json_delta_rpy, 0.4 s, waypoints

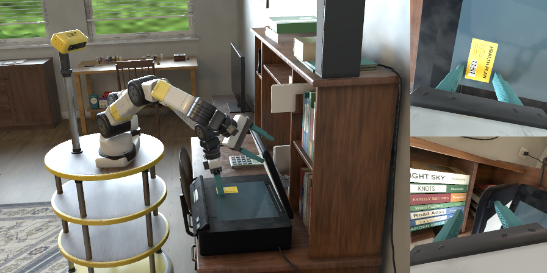R 687 -687 1142, 80 15 -59, -48 -44 -76, 70. L 546 -427 874, 16 0 -99, 3 -100 0, 66. Camera 443 -2103 1717, 3 94 -34, 100 -5 -4

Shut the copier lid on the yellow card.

{"right": {"position": {"x": 0.9, "y": 0.4, "z": 0.0}, "rotation": {"roll": 0.0, "pitch": -0.3, "yaw": 0.1}}, "left": {"position": {"x": -6.4, "y": 13.1, "z": 31.7}, "rotation": {"roll": 0.1, "pitch": 0.1, "yaw": 0.0}, "grip": 0.82}}
